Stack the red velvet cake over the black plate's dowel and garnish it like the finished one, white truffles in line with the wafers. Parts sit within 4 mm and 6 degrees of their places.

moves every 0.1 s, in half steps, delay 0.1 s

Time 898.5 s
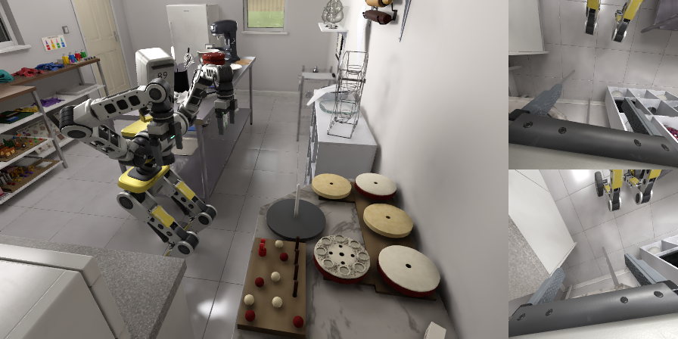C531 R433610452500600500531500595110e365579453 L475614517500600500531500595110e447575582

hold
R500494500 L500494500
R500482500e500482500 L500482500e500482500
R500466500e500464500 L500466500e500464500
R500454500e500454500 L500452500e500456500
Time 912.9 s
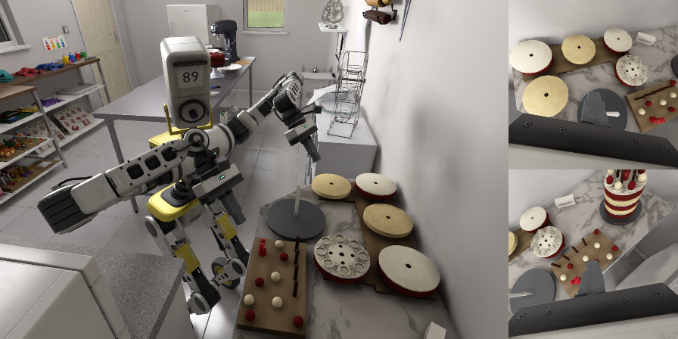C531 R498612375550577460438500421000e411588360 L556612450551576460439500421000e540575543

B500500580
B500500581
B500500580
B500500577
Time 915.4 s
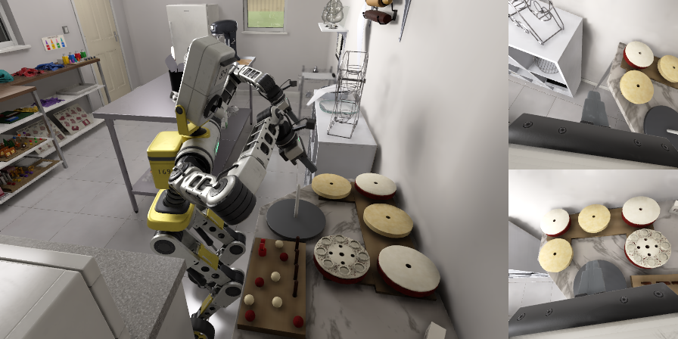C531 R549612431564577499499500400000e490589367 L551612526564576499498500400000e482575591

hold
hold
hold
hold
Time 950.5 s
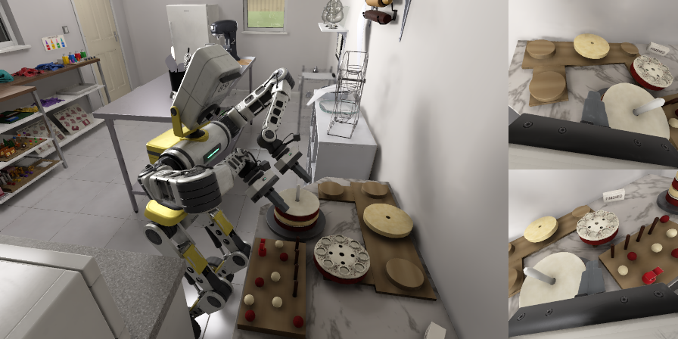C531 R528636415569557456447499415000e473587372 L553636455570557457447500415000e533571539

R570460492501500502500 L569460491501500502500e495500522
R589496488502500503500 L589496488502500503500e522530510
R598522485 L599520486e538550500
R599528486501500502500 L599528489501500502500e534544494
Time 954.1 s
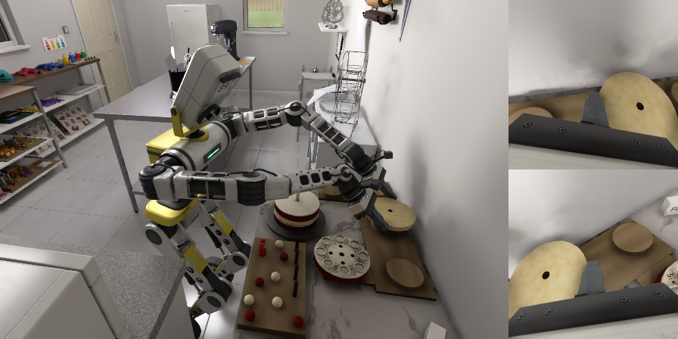C531 R604649406565563458447499415000e500609406 L627649442566563460448501415000e547598520

hold
hold
hold
R484466505 L481466500
R465436507 L462436502
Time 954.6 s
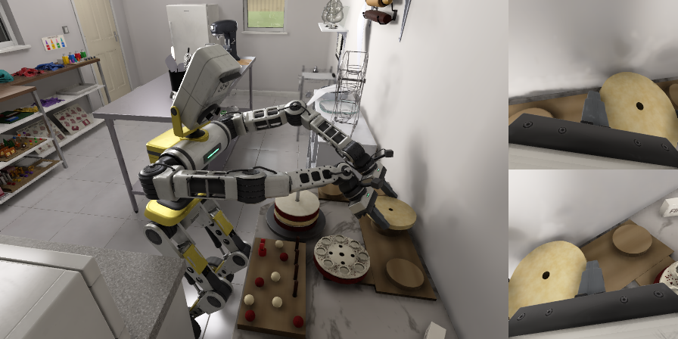C531 R604648406565563458447499415000e500607405 L627648442566563460448501415000e547597521

R439422511 L438422505
R422430514502500499500 L420432507e476438545
R413436515 L409438508e471438545
R410440517 L406440510e471446545
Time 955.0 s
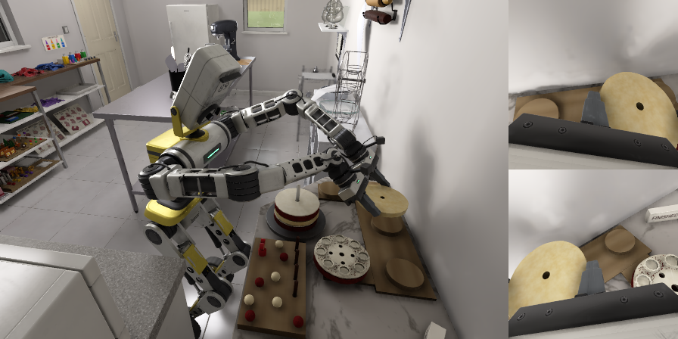C531 R591633408565563458446499416000e492595392 L613633444567563460448501415000e542584530

R405446518 L403446510e470454544
R403454517e451454457 L399454510e470458539
R398464517e450460460 L394464510e471464537
R397474518e452468464 L391474510e472468531
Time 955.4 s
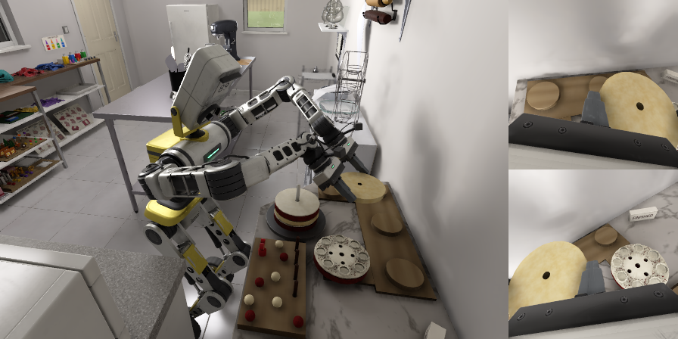C531 R570623411565563458446499416000e482586382 L593623447567563460448501414000e536575538

R394486518e456476466 L391488510e473472526
R394494518e458480469 L390496511e475474520
R392500519e460482473 L388498512e476474515
R395500519 L391500510e476474507
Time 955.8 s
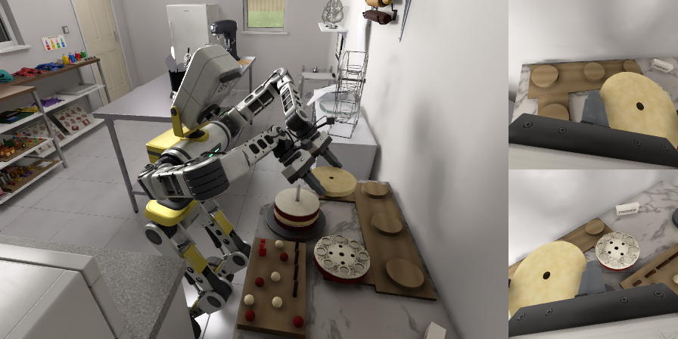C531 R551621414565563458446499416000e475582377 L573621449567563460448501414000e532571542

R407500517 L405500509e478476502
R426500512 L420500507e481480500
R456500508 L453500503
L481500500
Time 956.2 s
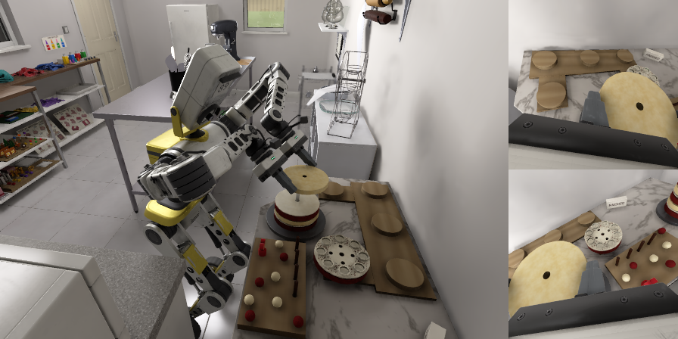C531 R530621417565563458446499416000e468579373 L552621452567563460448501415000e527565542

hold
hold
L498498497
R499506503 L498506497
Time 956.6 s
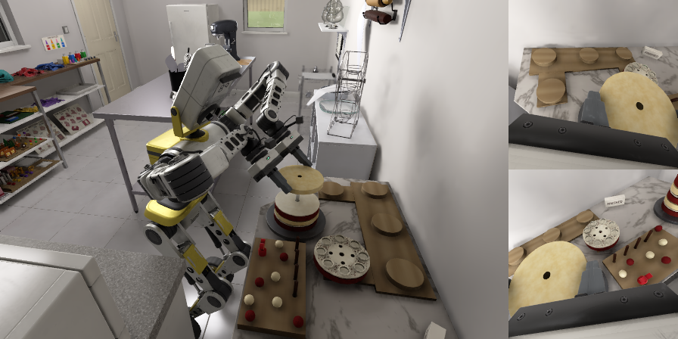C531 R529622417565563458446499416000e468579373 L551621452567563460448501415000e527565542

R500516504 L496516498
R500520504 L497520499
R502522503 L499522498
R501532502 L498534497
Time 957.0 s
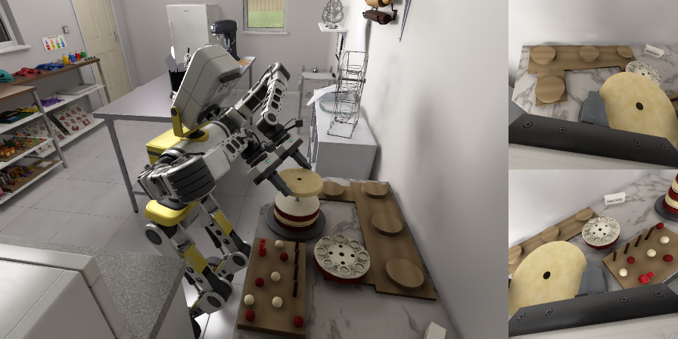C531 R529625417565563458446499416000e469580373 L551625453566563460448501415000e528566541

R499546503 L496546498e516512483
R499558503 L496558498e520516479
R501560502 L499560498e523520477
R501546502 L499546498
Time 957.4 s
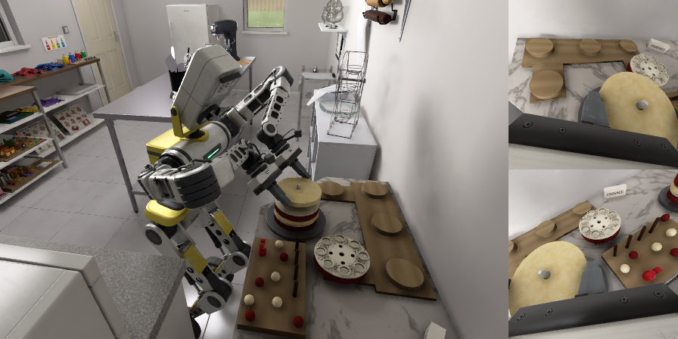C531 R529637417565563458446499416000e473586373 L551637452566563460448500415000e532570536

R499524503 L497524499
R499508503 L497510499
hold
hold
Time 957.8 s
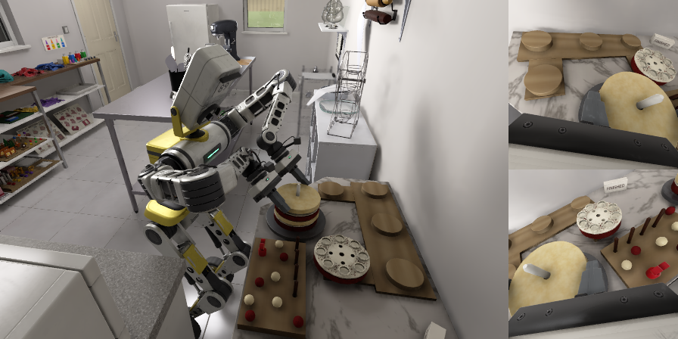C531 R529641417565563458446499416000e474587373 L551641453566563460448501415000e534572535

hold
R497498499 L501498502
R494498494 L504498507
R493496488 L507496512
R492490486 L508490514
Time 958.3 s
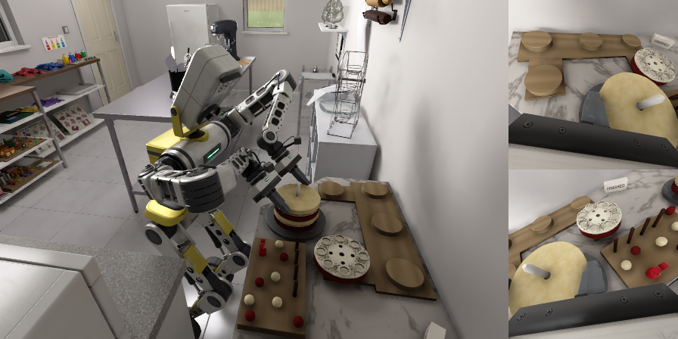C531 R528640417566563459447500415000e473587372 L551641453566563459448500415000e534572537

R495462491 L505462509
R500432493 L503432498e471470525
R512424477502500503500 L511424475502500503500e471464502
R525438452505500509500 L523438449505500509500
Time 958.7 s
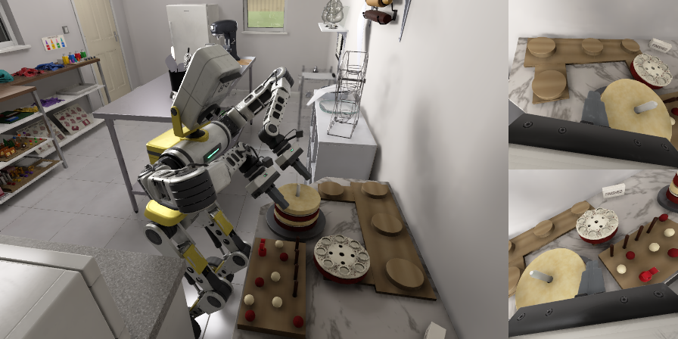C531 R528631414565563459447500415000e466583369 L553631454566563459448500415000e529567541

R536480429508500514500 L535478427509500515500
R543518417510500517500 L541518417510500517500
R545540412510500517500 L544538410510500517500
R542542411510500517500 L544542410510502517500
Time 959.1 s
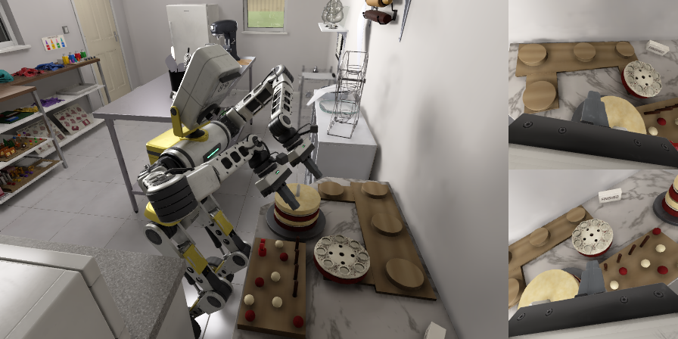C531 R534627401559571462447500415000e460587363 L559627441560571463448500415000e531567530

R542542411510500517500 L543542413510500517500e518540402
R545540412509500515500 L545544412509500515500e511546399
R542542411509500515500 L544544410509500515500
R541542414509500515500 L543542413509500515500
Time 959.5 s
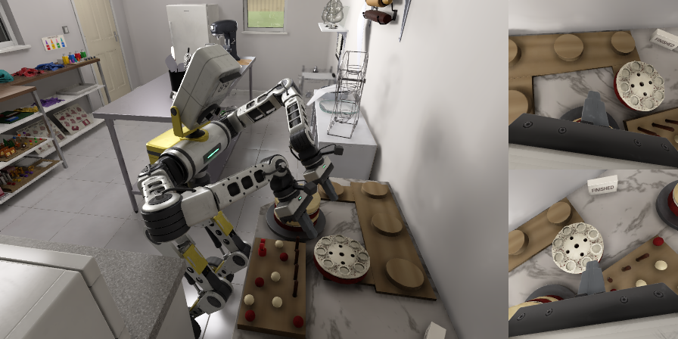C531 R545637380548582469447499415000e457596359 L570637419549582470447500415000e536579503

R536536424508500514500 L540538424508500514500
R529528440507500512500e518512506 L531532439506500510500
R518514468e513502506 L517518466503500505500
R505504490501500502500 L507506489503500501500
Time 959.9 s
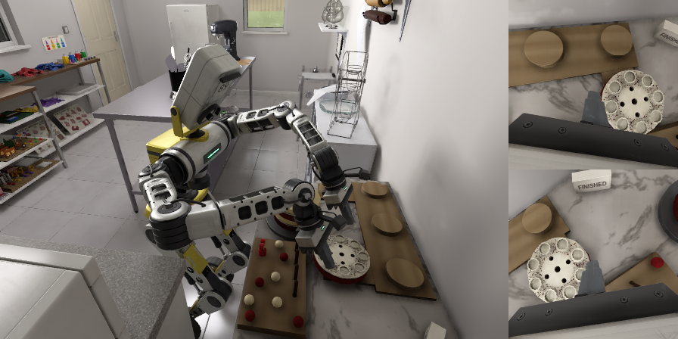C531 R552645365539588475447500415000e461599360 L577645404540588475447500415000e533592486

L503498501
hold
R500502500 L501504502
R502520499 L500522500
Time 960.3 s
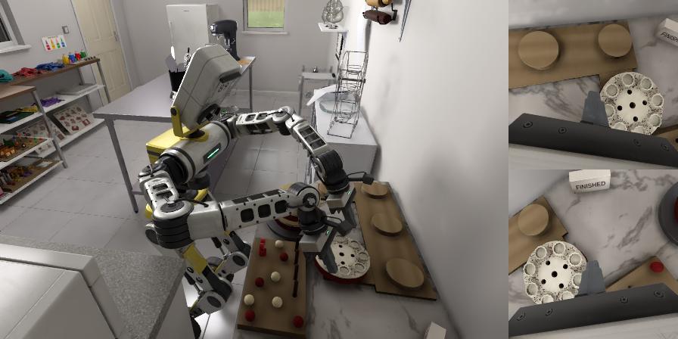C531 R552645364539588475447500415000e461599360 L577645403540588476447501415000e533592485

R502540499 L499540498
R502548499 L502548499
R501542502 L502540499
R503526505 L497526495
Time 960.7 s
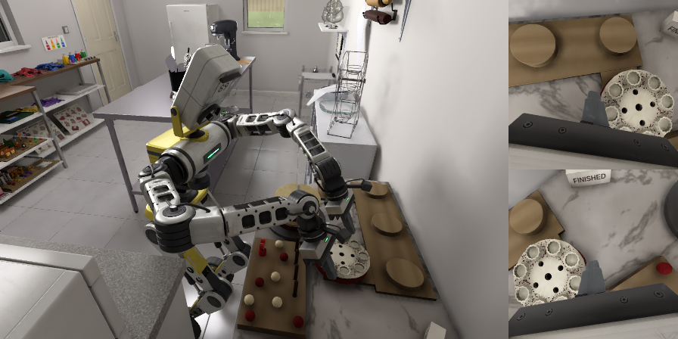C531 R553653364539588475447500415000e461603359 L577653403540588476447501415000e534596485

R505512509 L495512491
R506502510 L494504490
R505498509 L495500491
R504496507 L496496493
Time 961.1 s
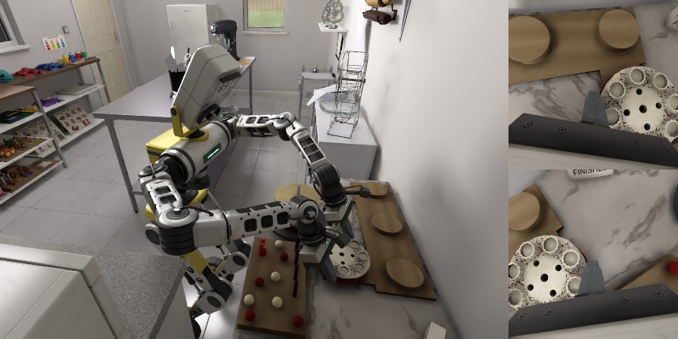C531 R553655366539588475447499416000e463603360 L576655402540588476447501415000e533598483

R504490507 L495490496
R503482505 L495482496
R501474506501498497500 L495476496
R501470506 L495472496
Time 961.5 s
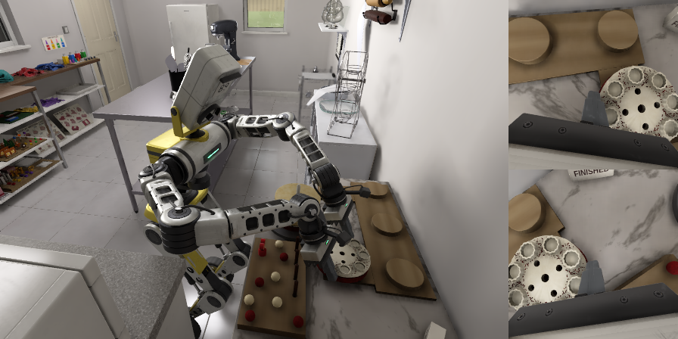C531 R554654366539588474446499416000e463603360 L576654401540588476448501415000e533597483

R502468503 L495468496
R502470503 L498470497
R502476503 L498476497
R502484503 L496486498
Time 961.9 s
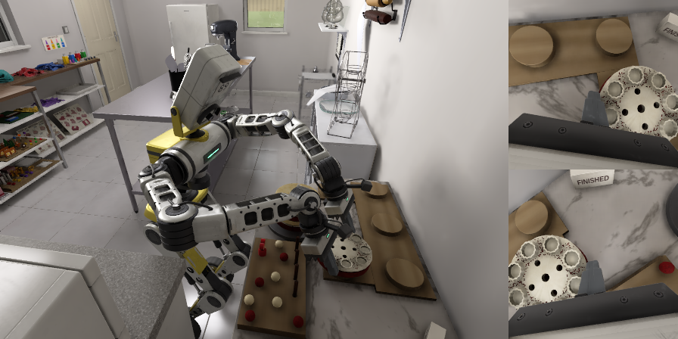C531 R554648366540588474447499415000e463601360 L576648401540588476448501415000e532595483

hold
hold
L498496497
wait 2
R494468520e498478504 L489468513497502499500
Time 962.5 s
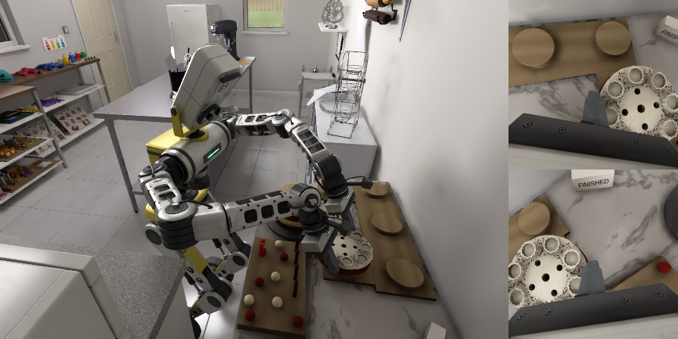C531 R554647366540588474447499415000e463600360 L576647401540588476448501415000e532594483

R483438538e495462508 L480438533
R478414553 L474414546
R477412554 L472412547
R477408554 L472408547
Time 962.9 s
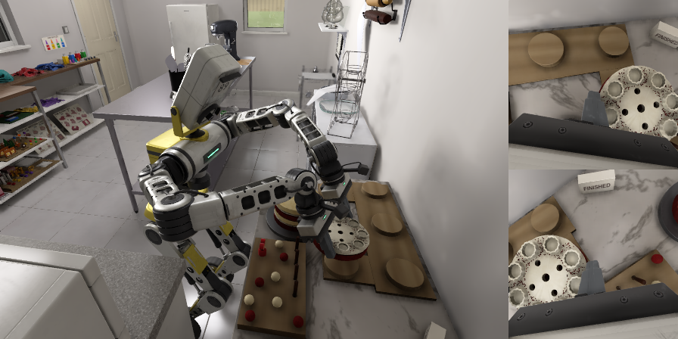C531 R551636372540588474447499415000e462594361 L573636407541588475447501415000e533586491

R476408557 L470408551
R474410561 L468412555
R471418567e498452524 L465418558
R465434577 L461434571
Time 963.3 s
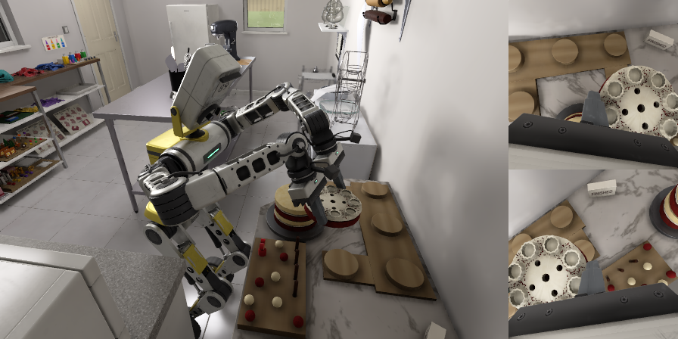C531 R545618383540588474447499415000e461586365 L568618419541588475447501415000e532574503

R460452588 L455450581e488460584
R457472594 L452472587
R456492597 L450492591
R458518593 L452518587
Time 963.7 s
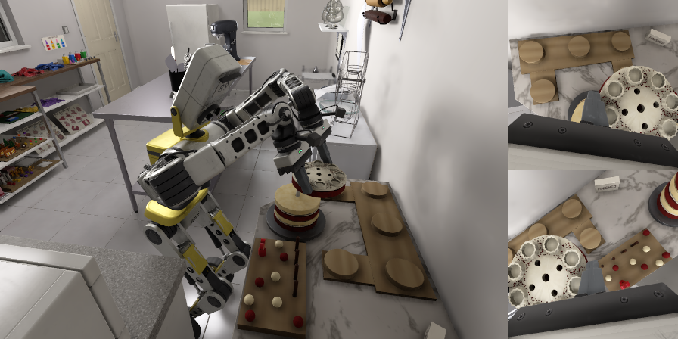C531 R536607402540588474447499415000e462577371 L558608438541588475447501415000e530566526

R462540584e513488518 L460538576
R475556555 L472554550
R487558529 L482558525
R496540512 L492540507
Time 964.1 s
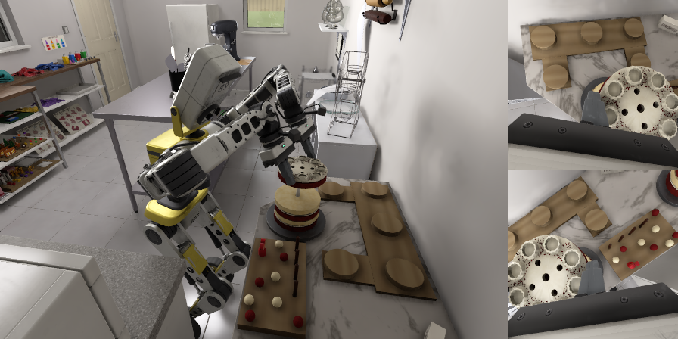C531 R530615416540588474447499415000e465576373 L552615451541588475447500415000e530568537

L496514500
hold
hold
R501506502 L498506497
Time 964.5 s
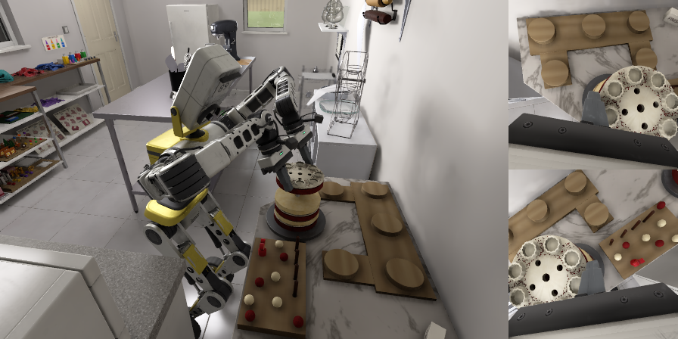C531 R529620417540588474447499415000e466578373 L551620452541588475447501415000e531569538

R501514502 L498514497
R501518502 L498518497
R501518502 L498516497
R501520502 L497520499
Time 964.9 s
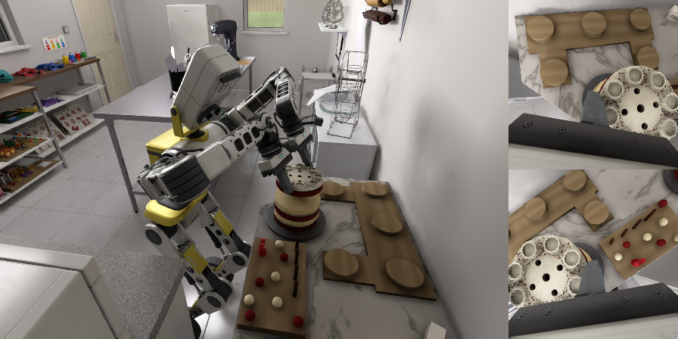C531 R529623417540588474447499415000e466579372 L551624452540588476447501415000e532570538

R501528502 L497528499e503502498
R502538503 L499538498e504504495
R501542502 L498542497
R501534502 L496534498
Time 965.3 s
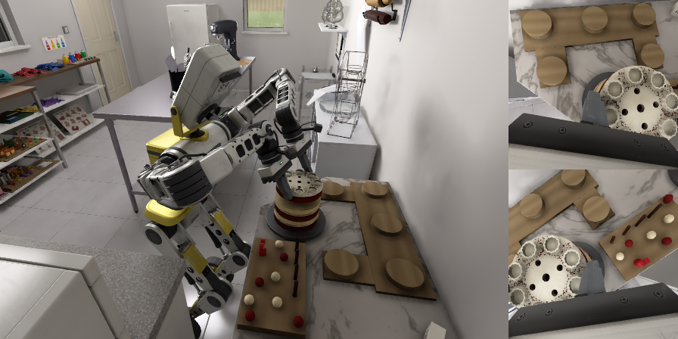C531 R529629417540588474447500415000e467581371 L551629452540588475447501415000e533571537

R501518502 L496518498
R499506503 L496506498
hold
hold
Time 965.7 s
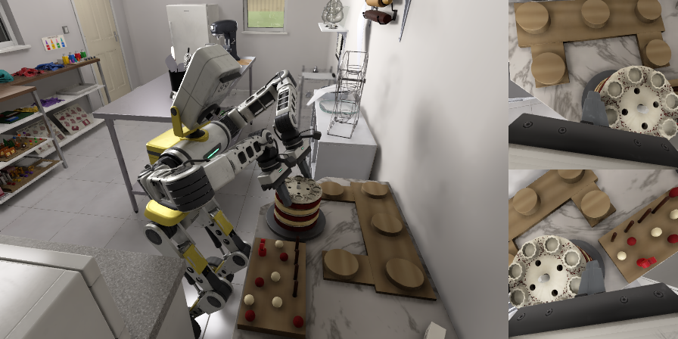C531 R529634417540588474447499415000e468584371 L551635452540588476447501415000e534572536

L498498497
R501498502 L499498498
R498498497 L502498503
R495498491 L505498509
R489494481e478496487 L511494519
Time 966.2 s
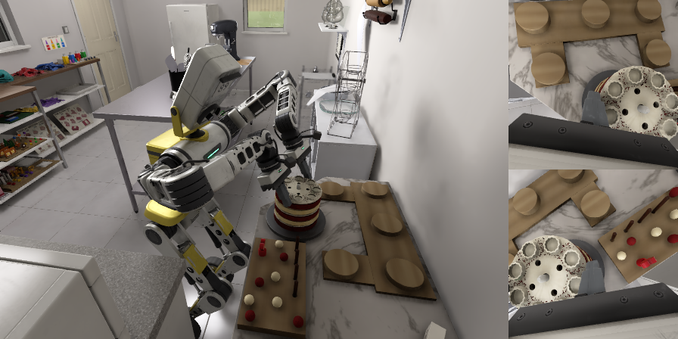C531 R528634416540588475447500415000e467584370 L552634453540588475447500415000e534573538

R483492473 L517492527
R476488465 L520488537
R475490459502500503536 L523486545500498500500
R483510464507504512500 L508482556500494500500
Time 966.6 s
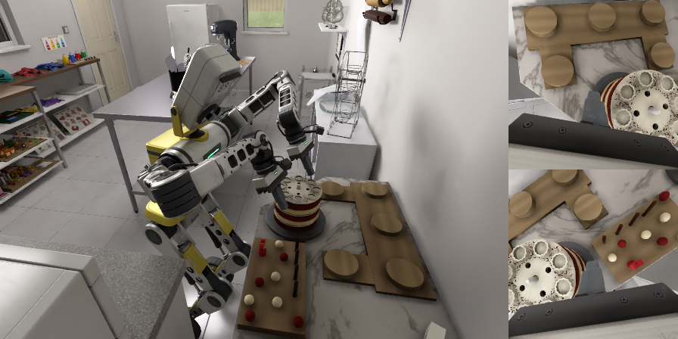C531 R525632410540588475447500415003e462584366 L555632459540588475447500415000e534574543

R491534473515508521500 L489480567500490500540
R494546478519508528500 L482476574499488498540
R494546478520510530500 L483474576501488497540e466508567
R494546478520510530500 L490474576501488497540e465514566
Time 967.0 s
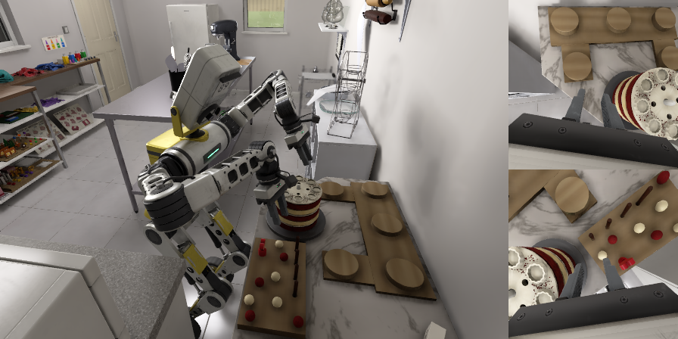C531 R522639404524596484443501418036e459589362 L553628474543587477453500412040e530577557

R495546480519510528500 L498476578500488500540e468524566
R496540481517508525500 L505478581500486500540
R498532485515506521500 L504478580500486500530
R499518491510504513500 L504480568499490498500
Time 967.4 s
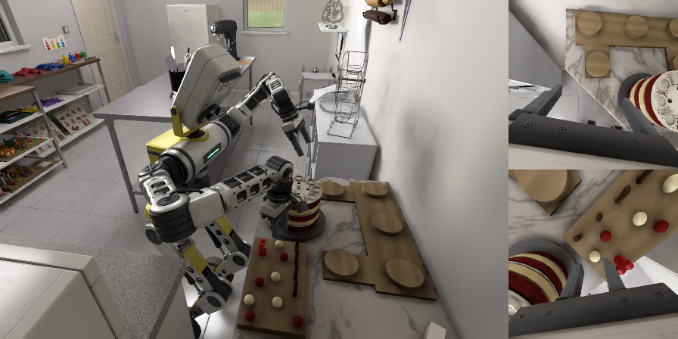C531 R521649400504600497437500422036e460595360 L553623491546587481462500408110e523582571

R499506498 L504484553501492497500
L503490531502494499500
hold
hold
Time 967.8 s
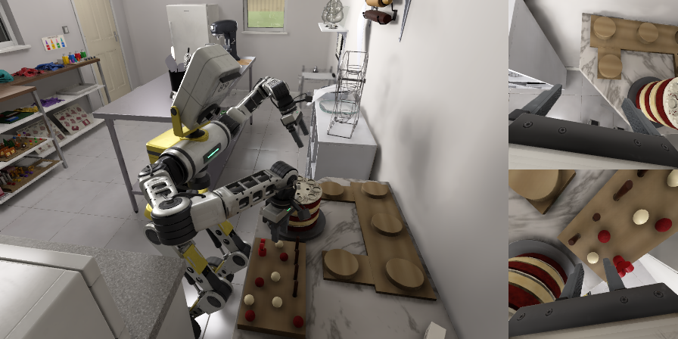C531 R521650400500600500436500423036e461597360 L554620500547587483467500406110e519589579

L500500500
R500502500
R500518500
R500534500e502506499
R500540500
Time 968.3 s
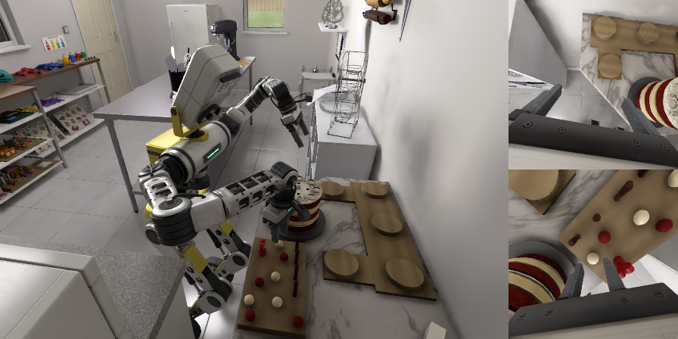C531 R521653400500600500436500423036e461598360 L554620501547587483467500406110e519588579

R501538502
R498530501
R500516500
R500506500
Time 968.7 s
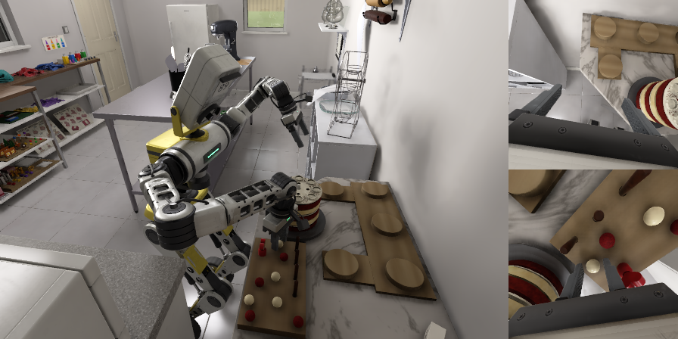C531 R521659400500600500436500423036e461600360 L554620500547587483467500406110e519588579

R500502500
hold
R500500500500500500486
hold
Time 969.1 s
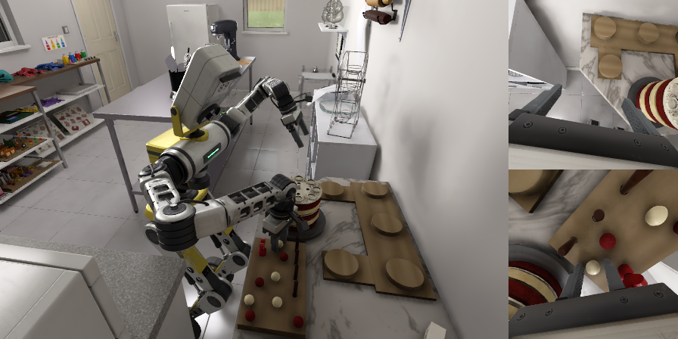C531 R521660400500600500436500423028e461601359 L554620500547587483467500406110e519588579

hold
hold
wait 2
R500488500
R500472500
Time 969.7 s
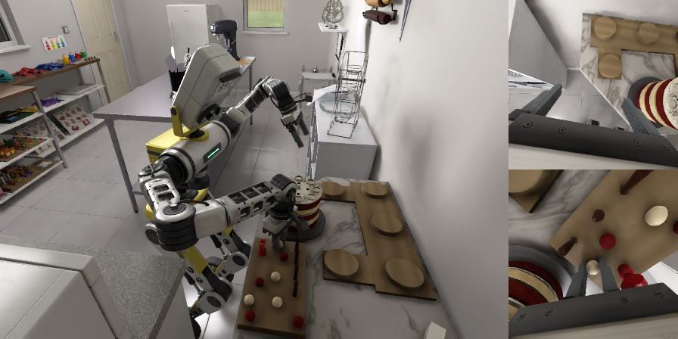C531 R521659400500600500436500423024e461600359 L554620500547587483467500406110e519588579

R500444500
R501420502
R504406507e502458515
R507406515e508454521
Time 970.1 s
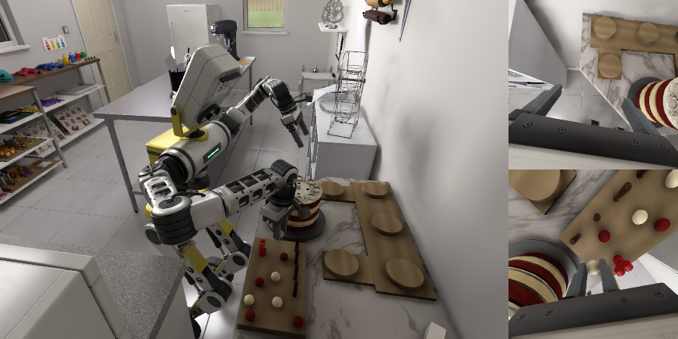C531 R522644400500600500436500423024e461594361 L554620500547587483467500406110e519588579

R514414534e524454532
R522426555
R528438569
R531446577
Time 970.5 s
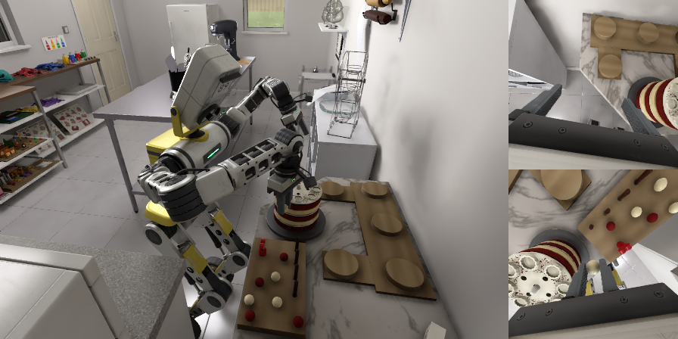C531 R525629409500600500436500423024e465587367 L554620500547587483467500406110e519588579

R534454582
R534464587e550468570
R535476589e547474574
R538486589e548484576
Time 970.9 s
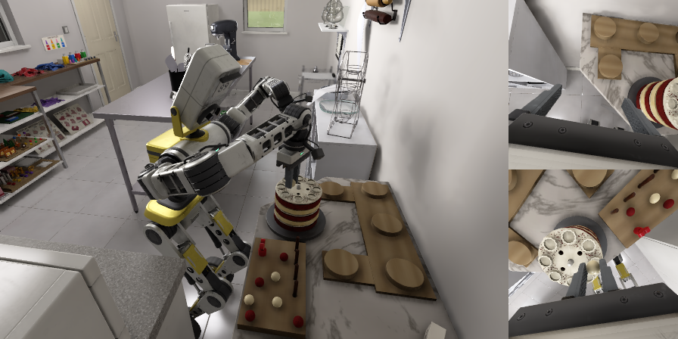C531 R532620427500600500436500423024e477580380 L554620500547587483467500406110e519588579

R539498591e547494577
R537510588e543500575
R527534568
R518552545
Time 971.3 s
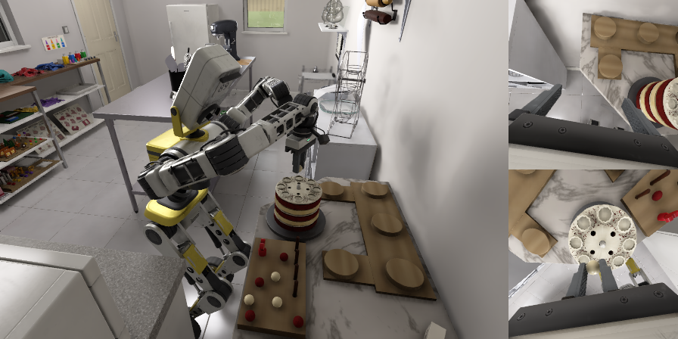C531 R540620446500600500436500423024e487578397 L554620501547587483467500406110e519588579

R510550520
R504536507
R500522500
R499512498
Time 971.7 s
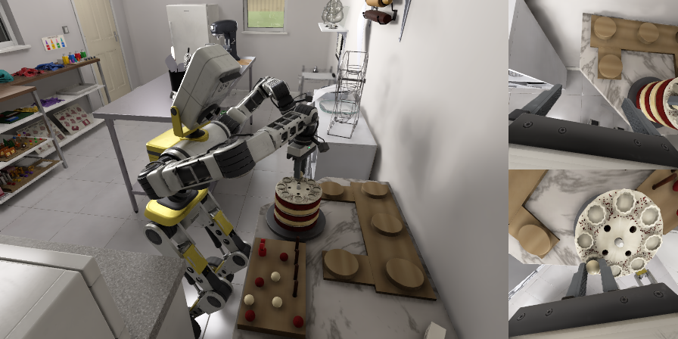C531 R542629450500600500436500423024e491583400 L554620500547587483467500406110e519588579

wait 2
R500500500
hold
R500500500500500500509
hold
